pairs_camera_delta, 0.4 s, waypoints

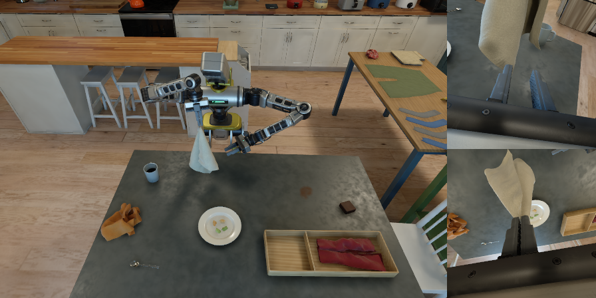R -115 -129 1300, 12 87 48, 99 -14 0, 2. L 24 14 1503, -90 44 -2, -33 -64 70, 28. Base. Camera 1210, -1 -73 -68

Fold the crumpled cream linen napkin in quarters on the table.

R: position x=+0 y=+0 z=+0 rotation rx=+0.0 ry=-0.1 rz=-0.1 grip=-2 | L: position x=-23 y=-7 z=+5 rotation rx=+0.1 ry=-5.8 rz=-5.3 | base forward=+0 left=+0 turn_left=+0.0
